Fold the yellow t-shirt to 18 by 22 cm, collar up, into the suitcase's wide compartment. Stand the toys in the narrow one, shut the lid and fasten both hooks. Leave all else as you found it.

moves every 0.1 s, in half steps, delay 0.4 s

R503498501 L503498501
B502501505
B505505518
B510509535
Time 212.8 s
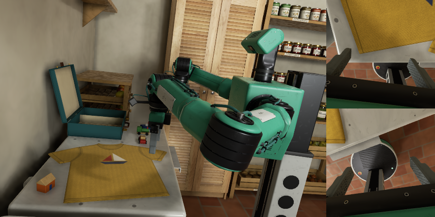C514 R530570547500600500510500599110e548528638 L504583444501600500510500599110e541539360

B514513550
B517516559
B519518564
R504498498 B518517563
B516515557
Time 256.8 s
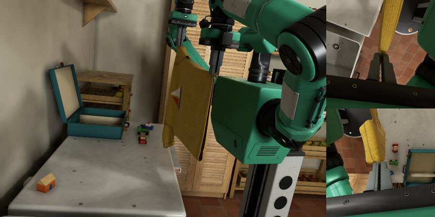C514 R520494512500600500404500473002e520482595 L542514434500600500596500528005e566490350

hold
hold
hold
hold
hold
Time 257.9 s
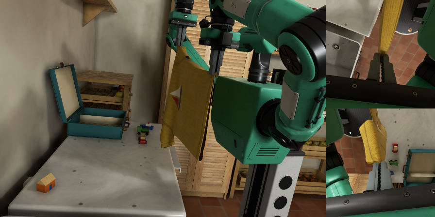C514 R520494512500600500404500473002e520482595 L542514434500600500596500528005e566490350

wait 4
R503502501 L500502500
R498508501500498500500 L498508501
R493514499 L494514501
R488520499 L488520499
R481524498 L481524498
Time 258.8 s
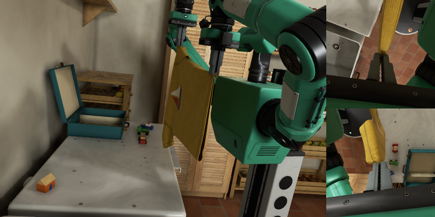C514 R520494512500600500404500473002e520482595 L542514434500600500596500528005e566490350

R476528496e490514502 L476526496
R470528492e488512499 L468526493
R464524488 L464524490
R463524487 L462524489e490516493
R461526487 L461526487
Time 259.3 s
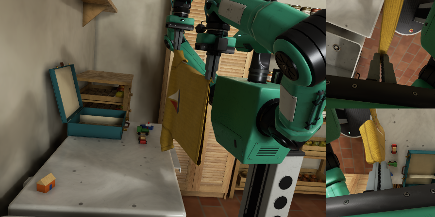C514 R517499512500600500404500472002e518485595 L539519434500600500596500528005e564493349

R464528488 L464528488
R464530488 L464528490
R464530490 L464530490
R466530489e486512493 L466530489
R466530489 L466530489
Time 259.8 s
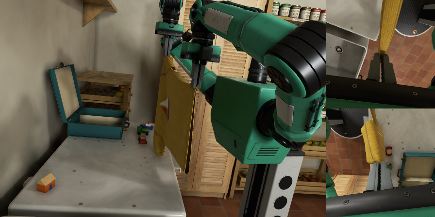C514 R506507509500600500404500472002e514488594 L528527431500600500596500528005e561498348

R467530491 L466530489
R466530489 L467532491
R466532489 L467532491
R467532491 L467530491e490518498
R467532491 L467530491e490516498
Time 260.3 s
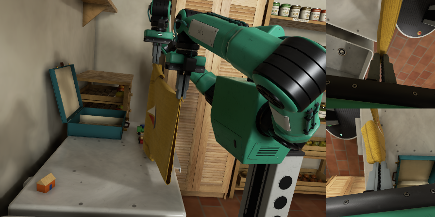C514 R495516505500600500404500472002e509492592 L518536428500600500596500528005e557504347

R469532490 L467532491e488520499
R469532490 L467534491e487522500
R466534489 L467534491e487522500
R466534489 L467532491503500501500e487520501
R469534490 L467534491
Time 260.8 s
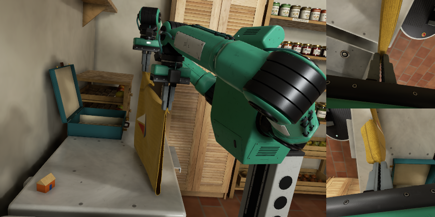C514 R485525502500600500404500472002e504497590 L508545425500600500596500528005e554510347

R469532490 L469532490
R469534490e486514489 L470532492
R470534492e487512486 L467534491
R469534490e485516487 L467534491
R467534491e484518485 L469532490
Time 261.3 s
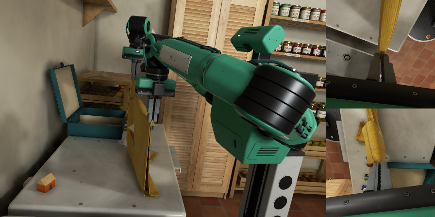C514 R476535499500600500404500472002e500501587 L498555422500600501596500528005e551515346

R467534491e483518483 L469534490
R469534490e483518483 L469534490
R469534490e483518483 L467534491
R469534490e485518483 L468534493
R469534490 L467532491
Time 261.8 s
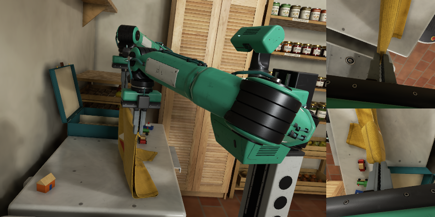C514 R466545497500600500404500472002e496505584 L488565419500600501596500528005e547521347

R469532490 L467532491
R467532491 L467532491
R467534491 L469534490
R469534490 L467534491
R469534490 L467534491
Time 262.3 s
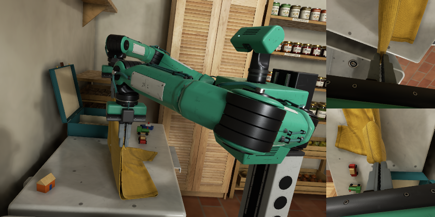C514 R456555494500600500404500472002e492510580 L479575416500600501596500528005e543526349

R469534490e487514477 L467532491e483512515
R469534490 L469532490
R467532491 L470532492
R468534493 L467534491
R469532490 L467534491
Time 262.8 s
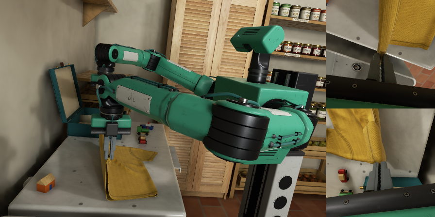C514 R446566490500600500404500472002e488516574 L468586413500600500596500528005e538532352

R469532490 L467534491
R472530491 L470530492
R474528492 L474526492
R478522495 L477522493
R482518495 L482518495
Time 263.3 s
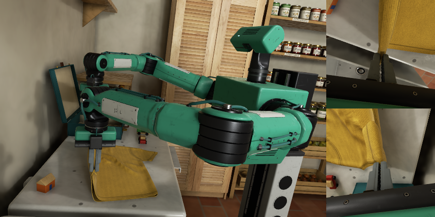C514 R436576488500600500404500472002e484521568 L459596411500600500596500528005e534537356

R489512496 L490512498
R495506498e499500487 L495506498
hold
L500498500
Le494496507
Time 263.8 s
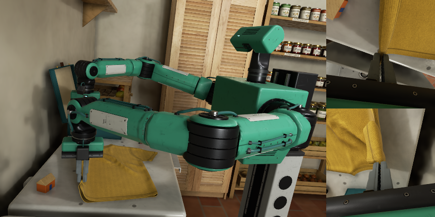C514 R429583486500600500404500472002e483525563 L452603409500600500596500528005e531541359

hold
hold
hold
R502498499
hold
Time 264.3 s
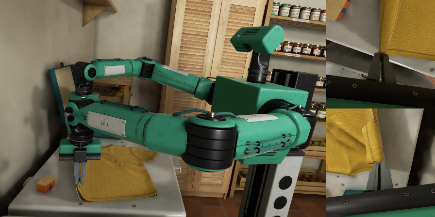C514 R429584485500600500404500472002e483524563 L451604408500600500596500528005e531540360

hold
R505502502 L504500500
R511506504 L507502501
R520510506 L509504500
R528516507 L509508500
R531520510 L512510501500502500500
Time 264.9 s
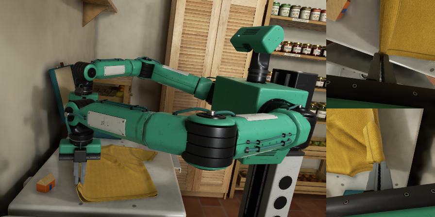C514 R428584485500600500404500472002e483524562 L451604408500600500596500528005e531540360

R533524509501500497500 L512510501
R533526509 L512510501
R533528509 L512510501
R533528509 L512510501
R533528509 L512510503
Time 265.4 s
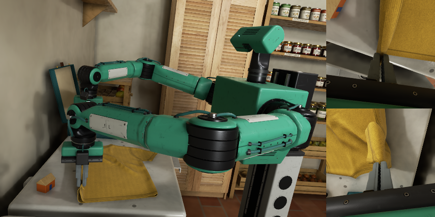C514 R435589487500600500404500472002e483527568 L453607409500600500596500527005e532542358

R530528508e503506512 L511508504
R528530509 L510508502
R526532508 L510510502
R525534506 L510510502
R523536507 L507510501
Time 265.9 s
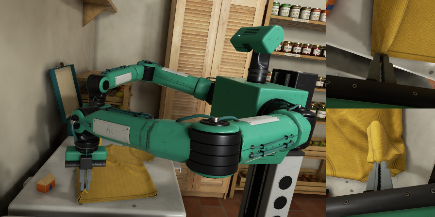C514 R443597489501600500404501472002e484529573 L456610409500600500596500527005e533543357

R520536506 L507510501
R518532505 L507508501
R516530506 L505508502
R511524504 L504506503
R509514500 L504504503e495498504
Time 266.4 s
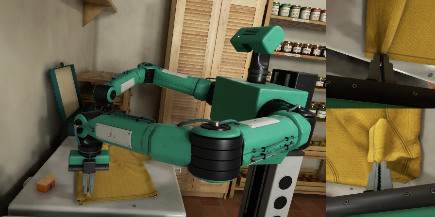C514 R449606491501600500404501472002e485533576 L457613410500600500596500527005e533545356

R506506499
hold
L502498499
hold
hold
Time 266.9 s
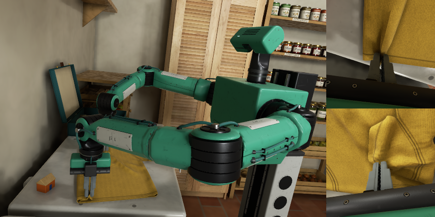C514 R452614492501600500404501472002e485536577 L458615410500600500596500527005e534545356

hold
hold
R501496502 L502496499
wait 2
R502498499501500502500
hold
R504498500500500500510 L503498501500500500505
R505498502500500500507
